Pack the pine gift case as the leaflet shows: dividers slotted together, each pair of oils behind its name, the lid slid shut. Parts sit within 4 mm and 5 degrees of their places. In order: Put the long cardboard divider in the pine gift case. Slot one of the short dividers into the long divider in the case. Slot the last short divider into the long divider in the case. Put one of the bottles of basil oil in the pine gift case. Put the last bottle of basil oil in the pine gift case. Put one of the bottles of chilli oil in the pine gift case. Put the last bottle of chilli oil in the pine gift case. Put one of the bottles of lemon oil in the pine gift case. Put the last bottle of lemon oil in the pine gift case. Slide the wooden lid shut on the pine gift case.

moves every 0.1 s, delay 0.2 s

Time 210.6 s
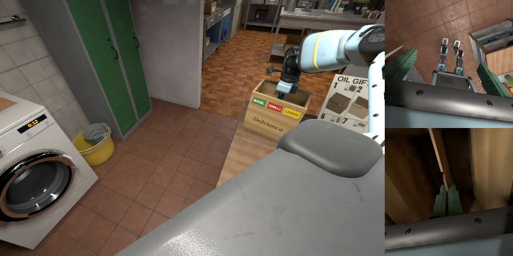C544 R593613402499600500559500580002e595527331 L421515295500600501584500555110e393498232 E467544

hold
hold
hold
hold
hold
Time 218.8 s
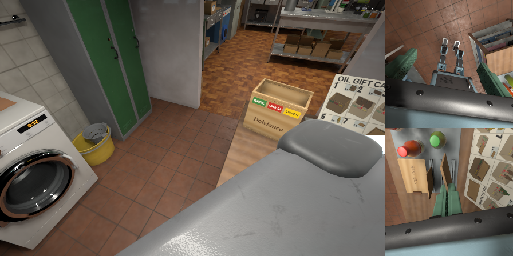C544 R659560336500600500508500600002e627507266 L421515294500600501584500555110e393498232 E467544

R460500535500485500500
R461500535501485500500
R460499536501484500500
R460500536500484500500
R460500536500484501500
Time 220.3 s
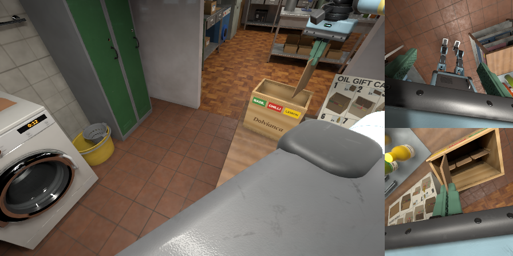C544 R596560391500600499431501572002e606510315 L421515294500600501584500555110e393498232 E467544

R479500517501492500500
R490500509
R498500503500499500500
hold
hold
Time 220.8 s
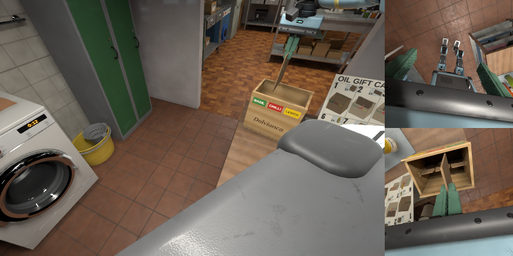C544 R583560402500600500419500559002e592509326 L421515294500600501584500555110e393498232 E467544

R500510500
R501521500500500501500
R502526500
R501526501
R500527501
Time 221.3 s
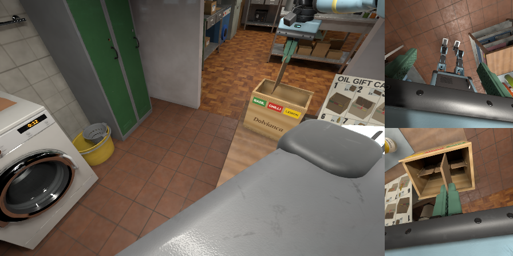C544 R583564403500600500419500559002e593511326 L421515294500600501584500555110e393498232 E467544

R500528500
R500527500
R500527500
R500530500
R500534500
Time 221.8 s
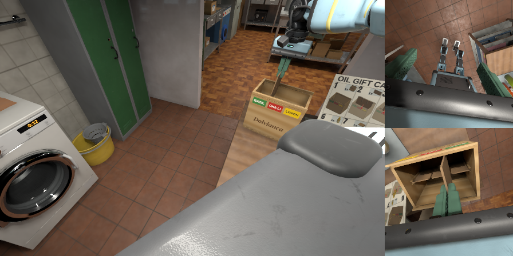C544 R583579403499600500419499559002e595516327 L421515294500600501584500555110e393498232 E467544

R500539500
R500541501
R500537501
R500530500
R500523500
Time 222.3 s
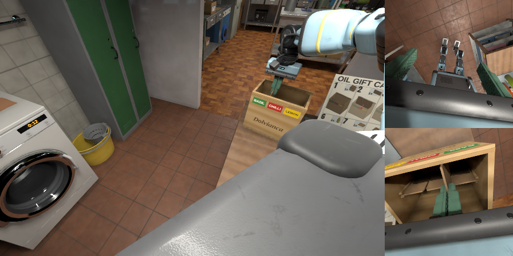C544 R583599403499600500419499559002e596523329 L421515294500600501584500555110e393498232 E467544

R500518500
R500516500
R499515500
R499510500 L500500500
hold
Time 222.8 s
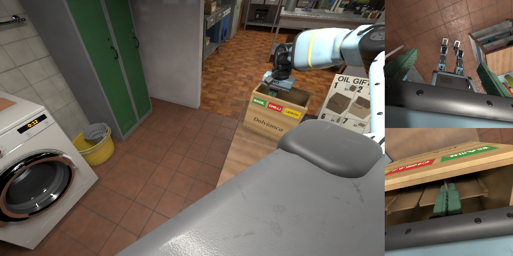C544 R584611403499600500419499559002e595528332 L421515294500600501584500555110e393498232 E467544

hold
hold
R500501501
hold
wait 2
R500500500500500500500
